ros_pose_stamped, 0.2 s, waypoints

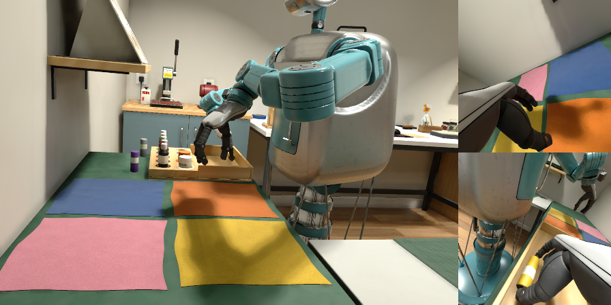R 252 -211 834, -31 3 -95, 8 100 0, 42, tips 15 6 124, 15 83 125, 7 44 64. L 402 203 930, 0 0 -100, -82 -57 0, 60, tips 15 -10 124, 21 -85 125, 4 -84 125. Base. Camera 570 1006 1131, -24 -94 -22, -97 23 9
right_pose: {position: {x: 0.2521, y: -0.2106, z: 0.8340}, orientation: {x: -0.041, y: -0.987, z: -0.007, w: 0.158}}
right_gripper: {position: 0.0419}
right_thumb: {thumb_x: 0.0153, thumb_y: 0.0062, thumb_z: 0.1243}
right_index: {index_x: 0.0153, index_y: 0.0826, index_z: 0.1255}
right_middle: {middle_x: 0.0067, middle_y: 0.0438, middle_z: 0.0643}
left_pose: {position: {x: 0.4017, y: 0.2031, z: 0.9300}, orientation: {x: -0.887, y: 0.463, z: 0.000, w: 0.001}}
left_gripper: {position: 0.0597}
left_thumb: {thumb_x: 0.0149, thumb_y: -0.0097, thumb_z: 0.1244}
left_index: {index_x: 0.0209, index_y: -0.0845, index_z: 0.1253}
left_middle: {middle_x: 0.0043, middle_y: -0.0843, middle_z: 0.1253}
base: {forward: 0.0000, left: 0.0000, turn_left: 0.000}

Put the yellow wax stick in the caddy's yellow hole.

right_pose: {position: {x: 0.2602, y: -0.2111, z: 0.8370}, orientation: {x: -0.088, y: -0.984, z: -0.014, w: 0.157}}
right_gripper: {position: 0.0273}
right_thumb: {thumb_x: 0.0154, thumb_y: 0.0154, thumb_z: 0.1242}
right_index: {index_x: 0.0160, index_y: 0.0745, index_z: 0.1252}
right_middle: {middle_x: 0.0062, middle_y: 0.0445, middle_z: 0.0629}
left_pose: {position: {x: 0.4017, y: 0.2030, z: 0.9300}, orientation: {x: -0.887, y: 0.463, z: 0.000, w: 0.001}}
left_gripper: {position: 0.0598}
left_thumb: {thumb_x: 0.0151, thumb_y: -0.0097, thumb_z: 0.1244}
left_index: {index_x: 0.0209, index_y: -0.0847, index_z: 0.1253}
left_middle: {middle_x: 0.0043, middle_y: -0.0841, middle_z: 0.1253}
